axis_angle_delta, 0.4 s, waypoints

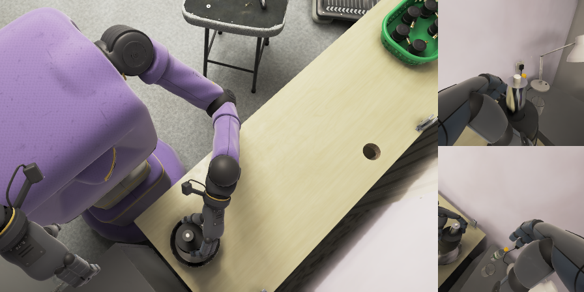R 378 -79 472, 0 0 -100, 100 0 0, 83, tips 17 -11 104, 26 92 107, 7 92 107. L 481 81 216, -23 -60 -77, -94 35 0, 66, tips 17 2 106, 26 -79 107, 7 -80 107. Camera 552 105 1066, -22 21 -95, 68 73 0

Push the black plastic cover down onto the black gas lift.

right position: 0.0 0.0 0.0; rotation: 0.21 -0.98 -0.03 0.1
left position: 0.0 0.1 -0.5; rotation: -0.15 0.95 0.26 0.1; gripper: 5.1; thumb: 0.1 -0.7 0.1; index: 0.0 0.5 0.0; middle: 0.0 0.3 0.0
